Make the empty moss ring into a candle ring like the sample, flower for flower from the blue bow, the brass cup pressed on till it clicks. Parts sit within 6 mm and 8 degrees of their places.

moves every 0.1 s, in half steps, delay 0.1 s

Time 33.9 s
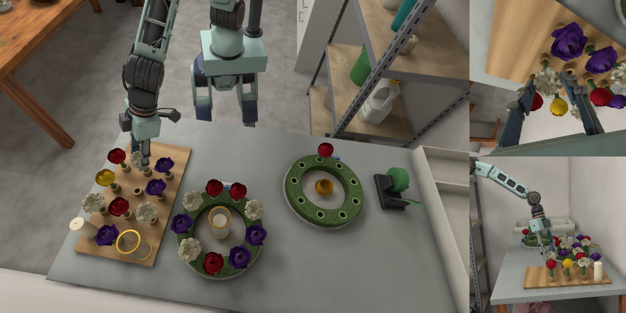C558 R437650337471594481555500417053e478542425

hold
hold
R500478500
R503452500
R507434501
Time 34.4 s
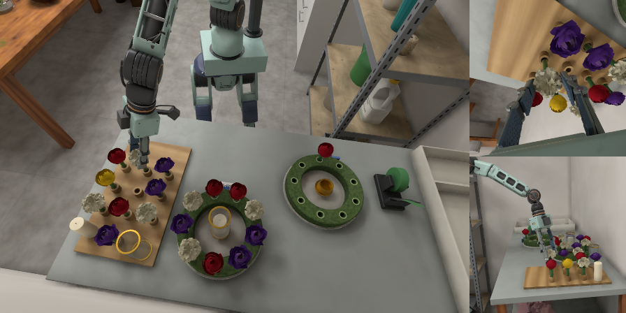C558 R437646337471594481556500417053e478541426

R514430502500498500500
R521434500500496500500
R530442502500496500500
R537454503500494500500
R546460502500494500500
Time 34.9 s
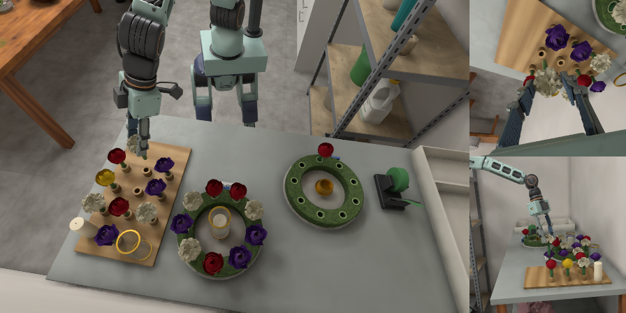C558 R442630338471594480557500418053e482536432

R554470505501494498500
R561478506501494498500
R569488507502494501500
R575496505500492500500
R585506505500490500500
